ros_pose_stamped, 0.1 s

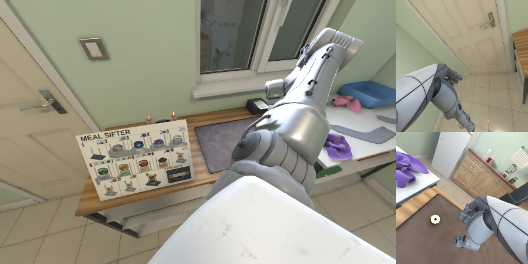R 104 -775 92, 0 1 -100, -80 60 1, 41, tips 14 22 134, 25 79 135, 7 80 135, -11 43 71. L 490 448 372, 0 0 -100, -100 0 0, 104, tips 9 10 133, 25 -112 135, 6 -113 135, -11 -113 131. Base. Head -51 45. Camera 103 -65 627, 44 -55 -71, -78 -62 0
right_pose: {position: {x: 0.1037, y: -0.7751, z: 0.0923}, orientation: {x: -0.450, y: 0.893, z: 0.006, w: 0.002}}
right_gripper: {position: 0.0414}
right_thumb: {thumb_x: 0.0139, thumb_y: 0.0221, thumb_z: 0.1342}
right_index: {index_x: 0.0254, index_y: 0.0793, index_z: 0.1353}
right_middle: {middle_x: 0.0066, middle_y: 0.0800, middle_z: 0.1352}
right_ring: {ring_x: -0.0106, ring_y: 0.0432, ring_z: 0.0714}
left_pose: {position: {x: 0.4899, y: 0.4479, z: 0.3721}, orientation: {x: 0.707, y: -0.707, z: 0.000, w: 0.001}}
left_gripper: {position: 0.1037}
left_thumb: {thumb_x: 0.0088, thumb_y: 0.0099, thumb_z: 0.1331}
left_index: {index_x: 0.0249, index_y: -0.1125, index_z: 0.1348}
left_middle: {middle_x: 0.0065, middle_y: -0.1126, middle_z: 0.1353}
left_ring: {ring_x: -0.0114, ring_y: -0.1133, ring_z: 0.1313}
base: {forward: 0.0000, left: 0.0000, turn_left: 0.000}
head: {pan: -0.898, tilt: 0.787}

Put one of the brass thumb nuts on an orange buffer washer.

right_pose: {position: {x: 0.0710, y: -0.8007, z: 0.0765}, orientation: {x: -0.451, y: 0.893, z: 0.002, w: 0.000}}
right_gripper: {position: 0.0413}
right_thumb: {thumb_x: 0.0139, thumb_y: 0.0223, thumb_z: 0.1342}
right_index: {index_x: 0.0255, index_y: 0.0794, index_z: 0.1353}
right_middle: {middle_x: 0.0066, middle_y: 0.0795, middle_z: 0.1352}
right_ring: {ring_x: -0.0106, ring_y: 0.0433, ring_z: 0.0718}
left_pose: {position: {x: 0.4900, y: 0.4477, z: 0.3721}, orientation: {x: 0.707, y: -0.707, z: 0.000, w: 0.001}}
base: {forward: 0.0000, left: 0.0001, turn_left: 0.000}
head: {pan: -0.895, tilt: 0.786}
